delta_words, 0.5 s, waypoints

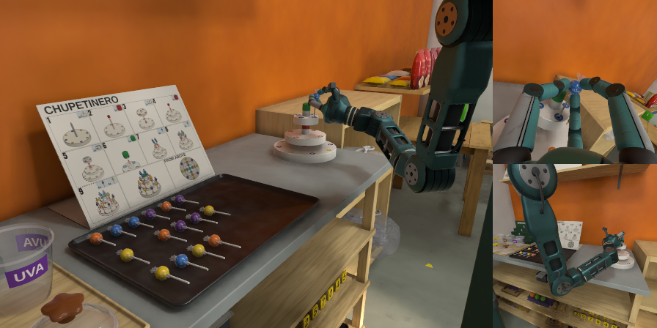R 236 212 1282, -38 -19 90, 91 7 40, 18, tips 0 -18 153, 16 9 152, -15 9 152. Base. Camera 1237, 0 33 94, 100 1 0

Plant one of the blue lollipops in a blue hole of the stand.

R down 13 close 15t500511495i492490495m507493496 B500500500
